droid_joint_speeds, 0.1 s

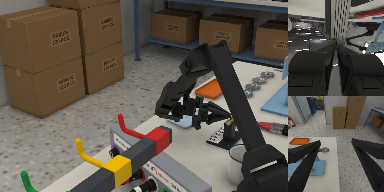R joints -56 -71 146 63 68 110, 268 -478 296, 95 7 -31, 9 -99 8, 66. L joints 19 42 94 58 115 -144, 313 217 88, -85 -52 -3, 52 -85 -1, 2. Camera -187 1095 610, 63 -65 -42, -73 -69 -3

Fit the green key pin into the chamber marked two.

[0.00, 0.00, 0.00, 0.00, 0.00, 0.00, 0.00, 0.01, 0.01, -0.01, 0.01, -0.01, 0.00, 1.00]
